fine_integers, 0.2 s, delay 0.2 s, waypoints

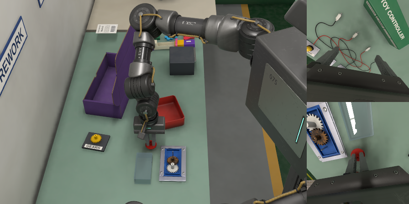R 398 -352 33, -1 0 -100, 92 -40 -1, 11. L 669 97 142, 0 0 -100, 19 -98 0, 110. Camera 689 609 1240, -22 -68 -70, -94 35 -4
39812,-35205,3306,-26250,-17232,117,1070,66926,9688,14182,31275,2968,-59,11000

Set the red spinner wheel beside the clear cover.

39892,-35222,2837,-26264,-17242,47,2670,66986,9680,14165,31322,2731,-38,11000
